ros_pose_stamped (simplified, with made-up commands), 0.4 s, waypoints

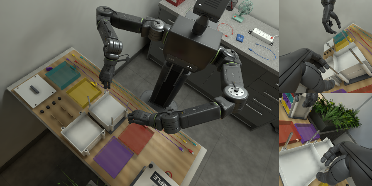R 460 -300 256, 0 -1 -100, 98 18 0, 22, tips 13 22 104, 20 56 105, 5 56 105, -8 34 56, -18 33 50. L 570 -89 261, 0 -23 -97, -3 97 -23, 26, tips 13 -20 104, 17 -59 105, 3 -58 105, -10 -59 102, -23 -60 92. Base. Camera 879 -43 1010, -51 -11 -85, -42 90 14
right_pose: {position: {x: 0.4603, y: -0.3003, z: 0.2565}, orientation: {x: 0.641, y: 0.767, z: -0.001, w: 0.003}}
right_gripper: {position: 0.0220}
right_thumb: {thumb_x: 0.0125, thumb_y: 0.0217, thumb_z: 0.1042}
right_index: {index_x: 0.0197, index_y: 0.0563, index_z: 0.1051}
right_middle: {middle_x: 0.0049, middle_y: 0.0563, middle_z: 0.1051}
right_ring: {ring_x: -0.0084, ring_y: 0.0337, ring_z: 0.0556}
right_little: {little_x: -0.0180, little_y: 0.0328, little_z: 0.0501}
left_pose: {position: {x: 0.5704, y: -0.0894, z: 0.2612}, orientation: {x: 0.016, y: -0.993, z: 0.117, w: 0.003}}
left_gripper: {position: 0.0257}
left_thumb: {thumb_x: 0.0126, thumb_y: -0.0202, thumb_z: 0.1041}
left_index: {index_x: 0.0174, index_y: -0.0588, index_z: 0.1053}
left_middle: {middle_x: 0.0031, middle_y: -0.0582, middle_z: 0.1052}
left_ring: {ring_x: -0.0102, ring_y: -0.0593, ring_z: 0.1022}
left_little: {little_x: -0.0230, little_y: -0.0605, little_z: 0.0918}
base: {forward: 0.0000, left: 0.0000, turn_left: 0.000}

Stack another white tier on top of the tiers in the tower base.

right_pose: {position: {x: 0.4612, y: -0.3002, z: 0.2561}, orientation: {x: 0.641, y: 0.767, z: -0.002, w: 0.003}}
right_gripper: {position: 0.0214}
right_thumb: {thumb_x: 0.0126, thumb_y: 0.0210, thumb_z: 0.1039}
right_index: {index_x: 0.0197, index_y: 0.0557, index_z: 0.1053}
right_middle: {middle_x: 0.0051, middle_y: 0.0564, middle_z: 0.1046}
right_ring: {ring_x: -0.0085, ring_y: 0.0336, ring_z: 0.0551}
right_little: {little_x: -0.0181, little_y: 0.0328, little_z: 0.0504}
left_pose: {position: {x: 0.5713, y: -0.0893, z: 0.2607}, orientation: {x: 0.016, y: -0.993, z: 0.117, w: 0.003}}
left_gripper: {position: 0.0260}
left_thumb: {thumb_x: 0.0127, thumb_y: -0.0199, thumb_z: 0.1041}
left_index: {index_x: 0.0174, index_y: -0.0589, index_z: 0.1053}
left_middle: {middle_x: 0.0031, middle_y: -0.0583, middle_z: 0.1052}
left_ring: {ring_x: -0.0102, ring_y: -0.0593, ring_z: 0.1021}
left_little: {little_x: -0.0230, little_y: -0.0606, little_z: 0.0918}
base: {forward: -0.0089, left: -0.0829, turn_left: 0.240}
